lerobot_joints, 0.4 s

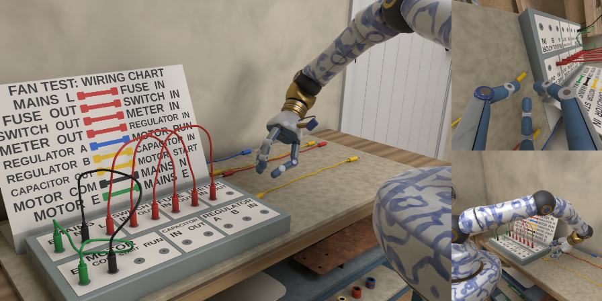R joints 32 73 24 64 16 73 -75, 569 -18 77, -17 71 -69, 71 57 41, 26, tips 0 -21 147, 18 11 146, -18 11 146. Torso joints 590. Base. Camera -110 663 461, 73 -60 -34, -63 -77 0
{"j1.pos": 31.6, "j2.pos": 72.8, "j3.pos": 23.5, "j4.pos": 63.9, "j5.pos": 16.2, "j6.pos": 73.2, "j7.pos": -75.3, "grip.pos": 18, "thumb_x.pos": 0.0, "thumb_y.pos": -21.1, "thumb_z.pos": 146.6, "index_x.pos": 17.9, "index_y.pos": 11.0, "index_z.pos": 146.1, "middle_x.pos": -18.1, "middle_y.pos": 10.7, "middle_z.pos": 146.4, "t1.pos": 590.4, "forward.pos": 0.0, "left.pos": 0.0, "turn_left.pos": 0.0}

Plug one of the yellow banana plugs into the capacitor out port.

{"j1.pos": 31.3, "j2.pos": 76.4, "j3.pos": 22.5, "j4.pos": 60.9, "j5.pos": 16.9, "j6.pos": 74.6, "j7.pos": -72.6, "grip.pos": 18, "thumb_x.pos": 0.0, "thumb_y.pos": -20.6, "thumb_z.pos": 146.1, "index_x.pos": 17.9, "index_y.pos": 11.6, "index_z.pos": 146.3, "middle_x.pos": -17.5, "middle_y.pos": 10.8, "middle_z.pos": 146.3, "t1.pos": 590.4, "forward.pos": 0.0, "left.pos": 0.0, "turn_left.pos": 0.0}
